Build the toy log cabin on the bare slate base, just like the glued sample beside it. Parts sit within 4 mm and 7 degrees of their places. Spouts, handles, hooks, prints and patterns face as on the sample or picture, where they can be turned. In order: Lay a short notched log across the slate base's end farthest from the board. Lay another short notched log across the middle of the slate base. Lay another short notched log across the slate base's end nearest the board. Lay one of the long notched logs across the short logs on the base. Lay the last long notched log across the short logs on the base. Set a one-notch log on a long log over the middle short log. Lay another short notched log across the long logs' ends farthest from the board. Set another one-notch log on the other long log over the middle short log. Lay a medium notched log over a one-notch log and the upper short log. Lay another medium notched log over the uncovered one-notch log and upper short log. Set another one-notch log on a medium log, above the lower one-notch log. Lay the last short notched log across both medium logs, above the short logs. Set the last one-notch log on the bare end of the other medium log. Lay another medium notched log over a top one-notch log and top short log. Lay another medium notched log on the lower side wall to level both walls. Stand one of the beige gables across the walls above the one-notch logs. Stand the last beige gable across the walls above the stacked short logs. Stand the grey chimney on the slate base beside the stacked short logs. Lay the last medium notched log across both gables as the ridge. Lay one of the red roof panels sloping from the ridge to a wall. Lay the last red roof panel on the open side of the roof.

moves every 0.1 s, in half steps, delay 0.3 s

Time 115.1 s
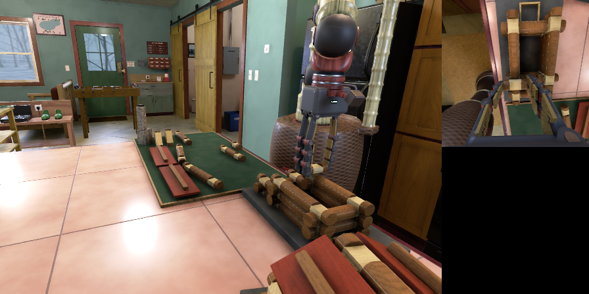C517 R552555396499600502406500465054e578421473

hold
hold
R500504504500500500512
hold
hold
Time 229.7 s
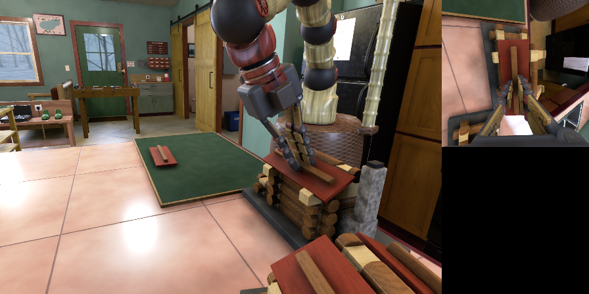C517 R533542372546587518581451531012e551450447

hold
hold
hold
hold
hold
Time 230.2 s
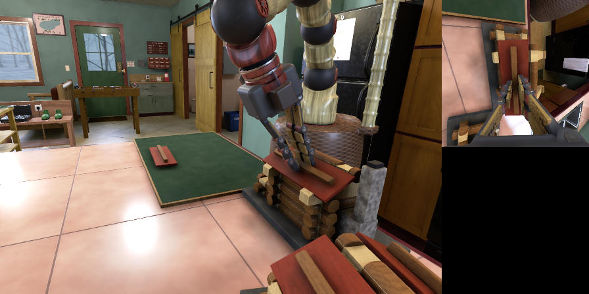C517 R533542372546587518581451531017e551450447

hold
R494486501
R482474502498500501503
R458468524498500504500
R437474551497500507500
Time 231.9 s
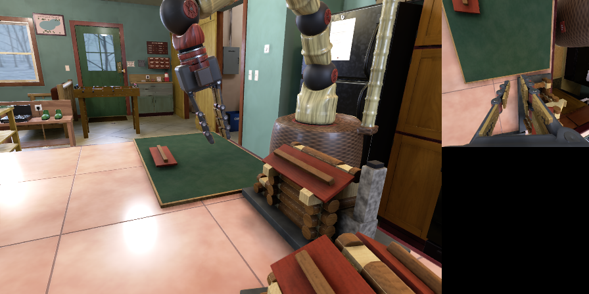C517 R491541414527596510589471535026e542433474

R430522588497498514500
R430524588497500514500
R432528587496500512500
R432530587496500512500
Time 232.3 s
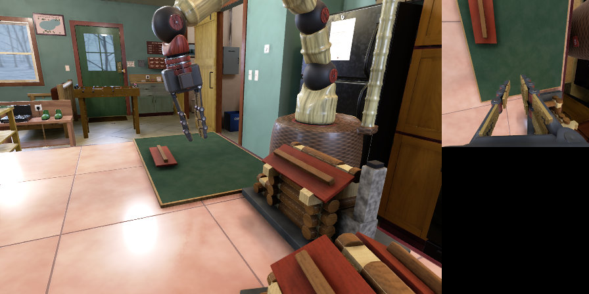C517 R476545433519598506591480536026e538431483

R435532588497500514500
R436532587497500514500
R437536584496500512500
R440540578496500512500
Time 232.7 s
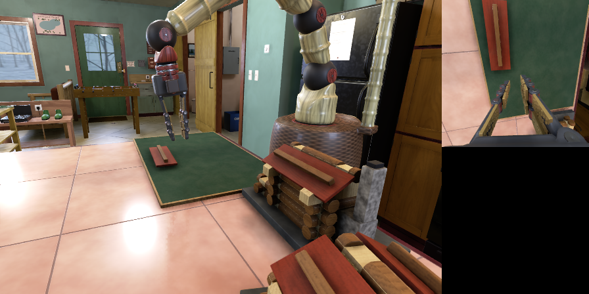C517 R461551451511599503593489536026e533431492

R450544564497500511500
R464540548498500508500
R481532526
R495522510
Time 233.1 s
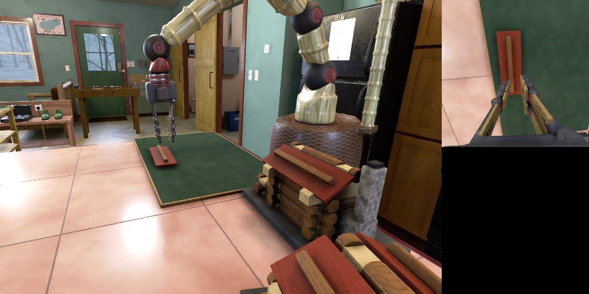C517 R447559468503600500593497536026e528433500

R503514501
R504508500
hold
hold
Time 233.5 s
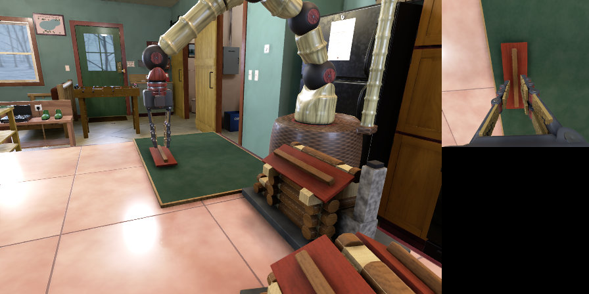C517 R443565474501600499593500536026e524436503

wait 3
R505500497
R507502496
R505502497
hold
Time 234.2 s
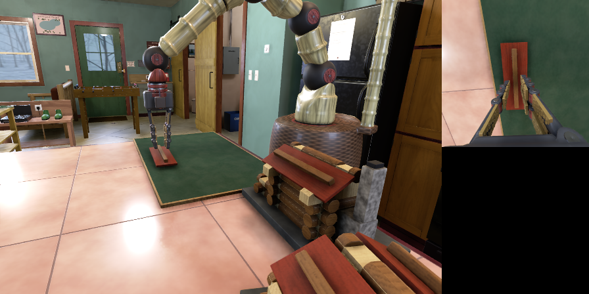C517 R443566474500600499593500536026e524437503

hold
R503508501
R504518500
R504526500
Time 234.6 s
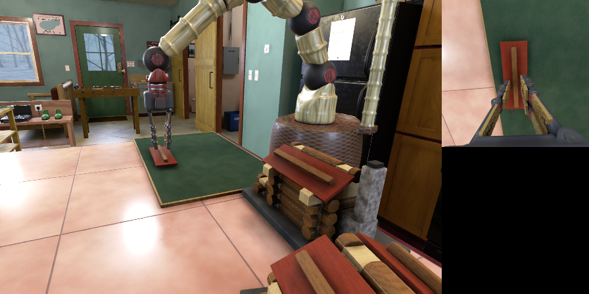C517 R443566473500600499593500536026e524437502

R502526499499500503474
R502520499
R504512500
R503504501500500500500
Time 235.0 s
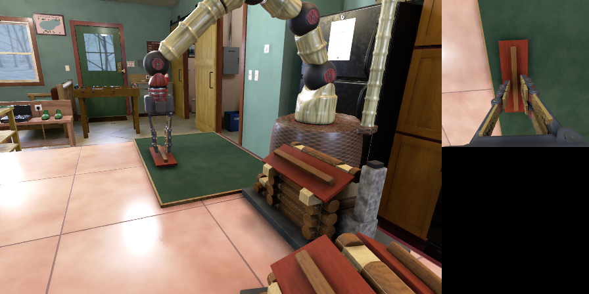C517 R443570473500600499593500536026e523438502

hold
hold
hold
hold
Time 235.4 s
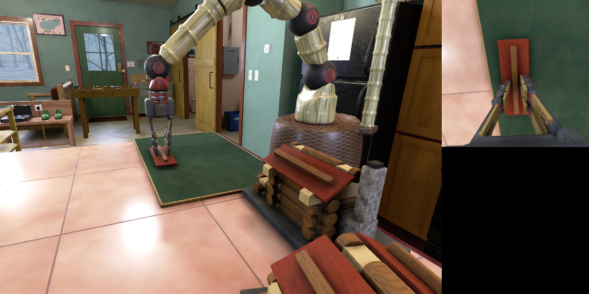C517 R443572473500600499593500536022e522439502

R503486498
R503468498
R510440494
R521420489498500501500
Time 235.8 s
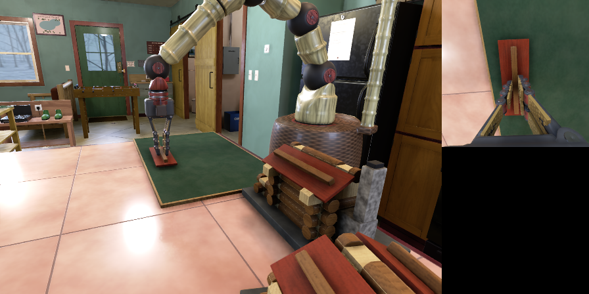C517 R443572473500600499593500536012e522440502

R541414475498500504500
R561422462499500506500
R574436452498500508500
R580446447497500507500
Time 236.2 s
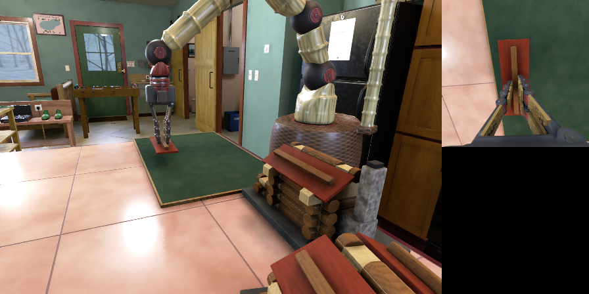C517 R446558471499600498593502536012e527433503

R584454445497500507500
R583458444495500508500
R586464442495500508500
R587468443495500508500
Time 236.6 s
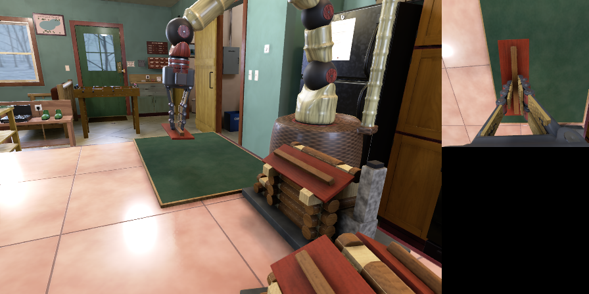C517 R461545461493600497593508536012e544422503

R589472442495500508500
R588474440495500508500
R588476440495500508500
R588478440495498508500
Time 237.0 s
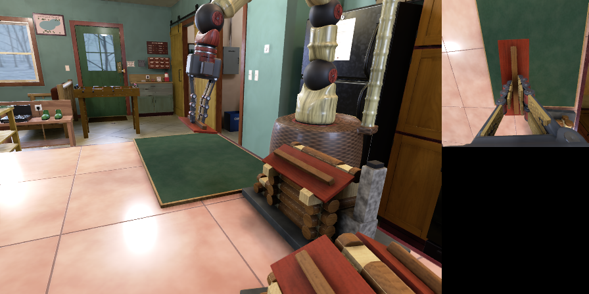C517 R480537448486599494592516535012e560414504

R588482440495498508500
R588484440495500508500
R588486440495500508500
R587488439496500509500
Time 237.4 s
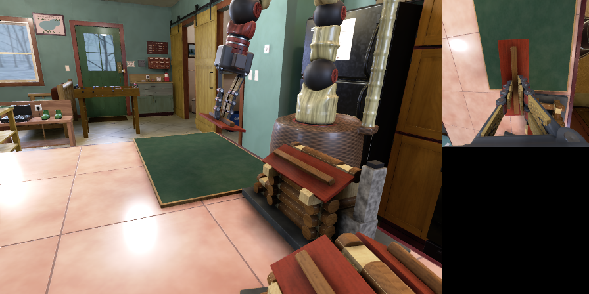C517 R499532435479597491591523535012e573410505

R587490439496500509500
R588492438495500508500
R587492439495500508500
R587494439495498508500
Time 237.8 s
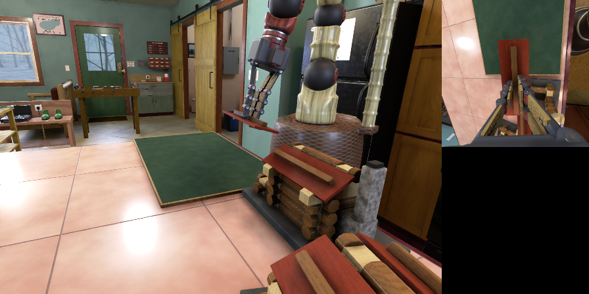C517 R517529422471595489589531534012e582409506

R586498437494498509500
R586502437494500509500
R586506437495500508500
R584510434496500509500
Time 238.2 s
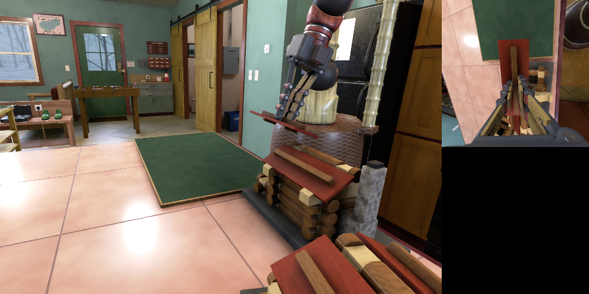C517 R536527408465593486586538533012e587409503

R579518434495500510500
R569526436494498509500
R547534447494498506500
R525540461496500505500
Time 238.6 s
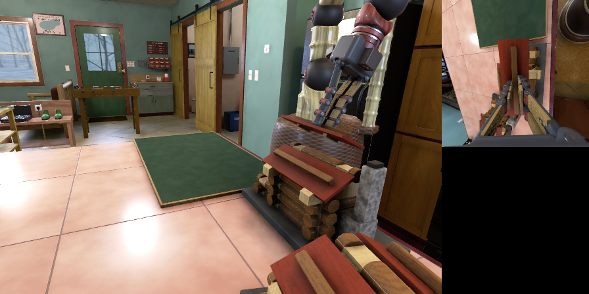C517 R554529394458589484584545532012e592412494

R506534480
R496522493
R494508501
R496504505
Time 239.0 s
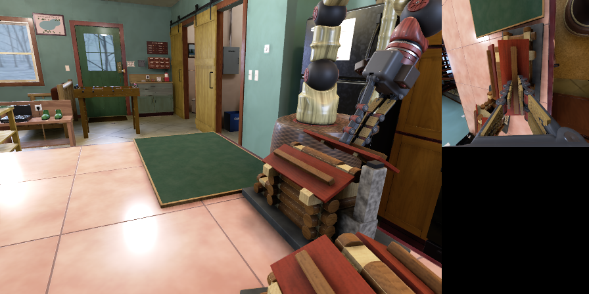C517 R564536382453587482581550530012e596418483

hold
hold
hold
hold
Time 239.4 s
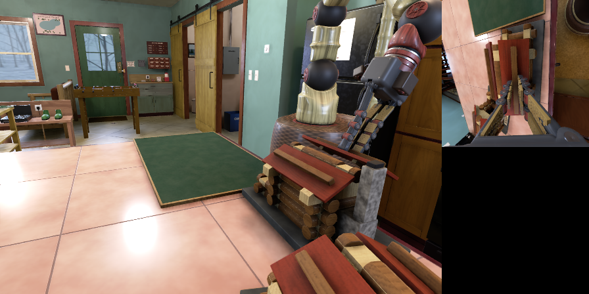C517 R563538382454587482581550530012e595419481

hold
R497500507
R495500508
hold
hold
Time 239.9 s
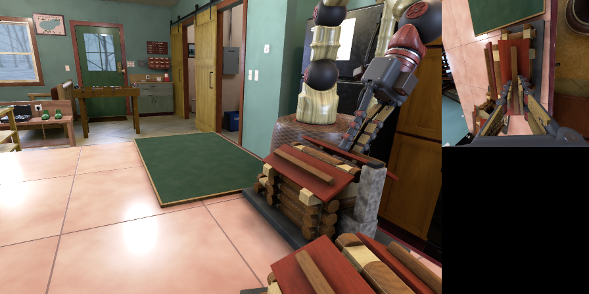C517 R563538382454587482581550530012e595419481

hold
R498504501
R494508501
R492514503
R494516501
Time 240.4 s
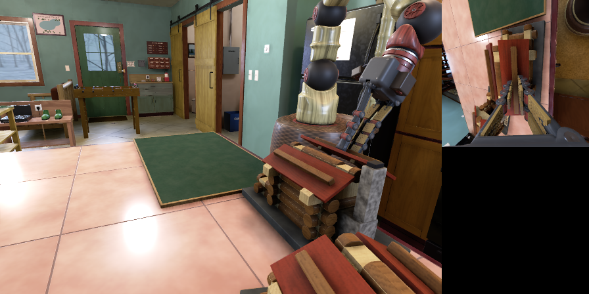C517 R562538382454587482581550530012e595419481

R496516500
R498512501
R500506504
R500502504
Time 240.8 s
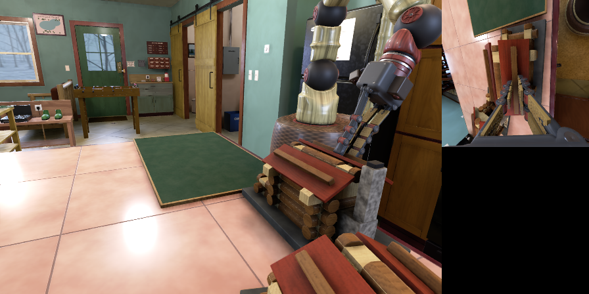C517 R561541382454587482581550530012e595420479

hold
hold
R499500503500500500511
hold
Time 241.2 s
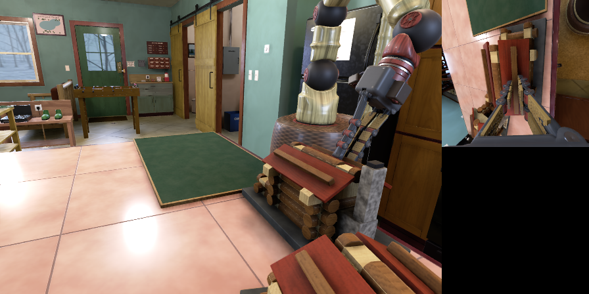C517 R560543382453587482581550530012e595421479

hold
hold
hold
hold
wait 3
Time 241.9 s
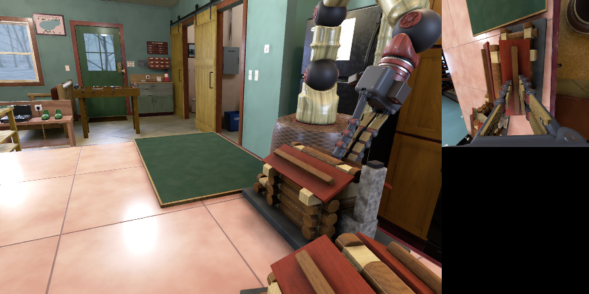C517 R560542382454587482581550530020e595421479

hold
R506486506
R513470509500500500537
R521446511
R525432513
R526418512
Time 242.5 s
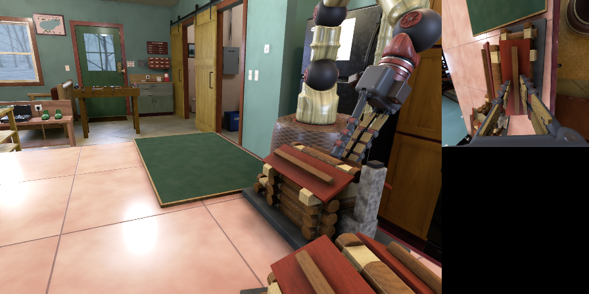C517 R561542382454587482581550530023e595420479

R524420511
R517428508
R511446507
R507470503
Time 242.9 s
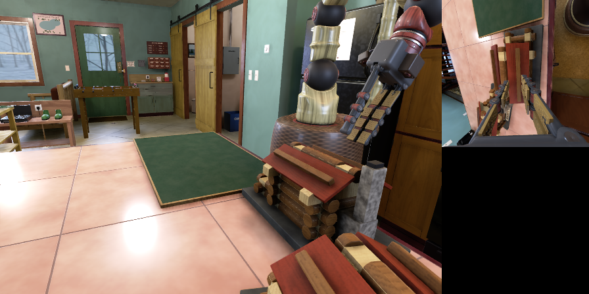C517 R566528384454587481581550531034e596415487

hold
hold
hold
hold
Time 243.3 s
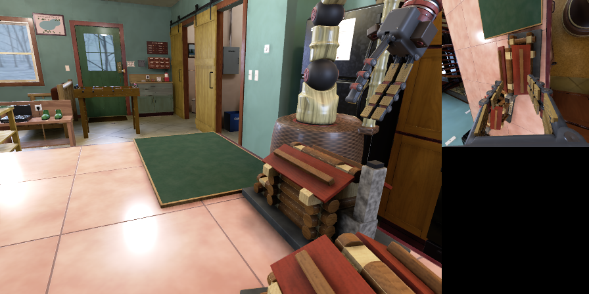C517 R569516385454587482581550531060e597412492

hold
hold
hold
hold
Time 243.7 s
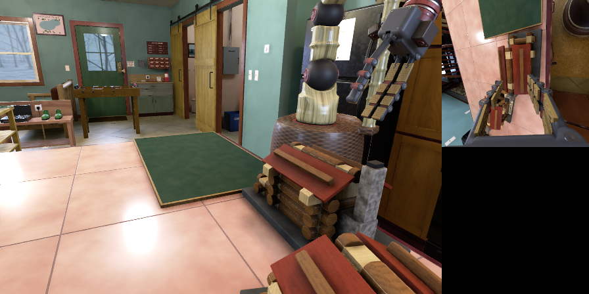C517 R569516385454587482581550531060e597412492

hold
R500500504
hold
hold
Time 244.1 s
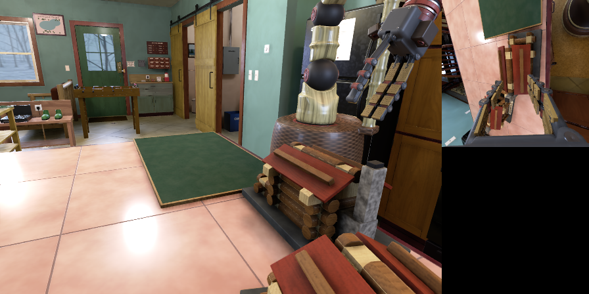C517 R569516385454587482581550531060e597412492

hold
hold
hold
hold
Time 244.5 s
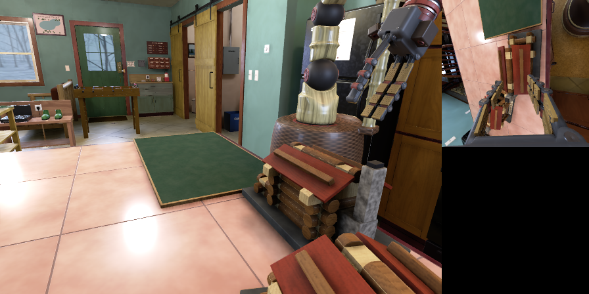C517 R569516385454587482581550531060e597412492

done
